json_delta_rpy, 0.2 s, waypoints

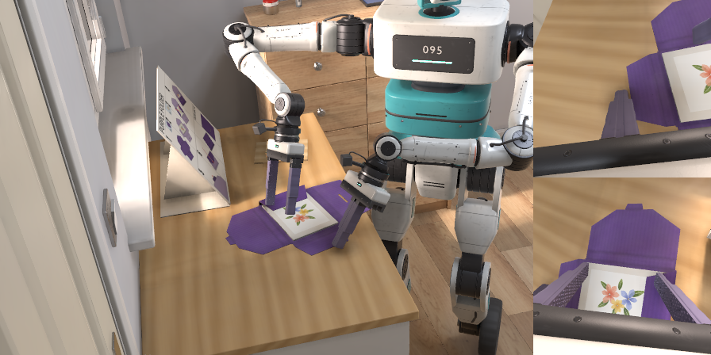R 467 -321 46, 47 -1 -88, -63 -71 -33, 118. L 546 -140 21, 48 -35 -81, -67 -74 -8, 0. Base. Camera 1782 284 1064, -76 -36 -54, -37 92 -10

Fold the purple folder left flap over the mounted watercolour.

{"right": {"position": {"x": -3.7, "y": -1.4, "z": -11.9}, "rotation": {"roll": 1.6, "pitch": 0.3, "yaw": -0.5}, "grip": 0.93}, "left": {"position": {"x": -4.1, "y": -5.8, "z": -4.6}, "rotation": {"roll": 0.3, "pitch": -0.5, "yaw": 0.0}}, "base": {"forward": 0.1, "left": 0.1, "turn_left": 0.0}}
